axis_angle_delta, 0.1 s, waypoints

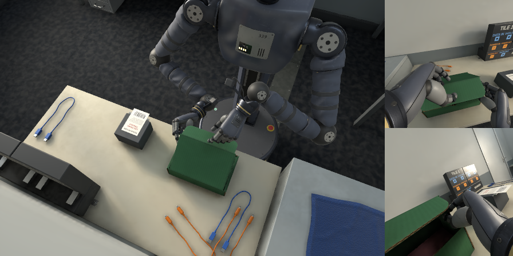R 474 -157 100, 94 26 -22, 33 -83 44, 0, tips 17 39 124, 16 53 125, 7 45 63, -10 43 56, -22 41 51. L 435 -38 186, 23 -53 -81, -97 -12 -20, 23, tips 15 -20 124, 15 -73 126, 7 -44 74, -10 -41 66, -22 -39 60. Base. Camera 837 98 1082, -40 -21 -89, -40 91 -4

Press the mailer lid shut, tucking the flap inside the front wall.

right position: 0.1 0.2 -0.4; rotation: -0.42 0.68 0.60 1.1; thumb: -0.6 2.1 -0.9; index: 0.5 -2.4 -1.2; middle: 0.0 0.0 0.0; ring: 0.0 0.0 0.0; little: 0.1 0.0 0.0
left position: 0.0 0.3 -0.3; rotation: 0.40 0.58 -0.71 5.7; thumb: 0.0 0.0 0.0; index: 0.0 0.0 0.0; middle: 0.0 0.0 0.0; ring: 0.0 0.0 -0.1; little: 0.0 0.0 0.0
base: 0.0 0.0 -0.1
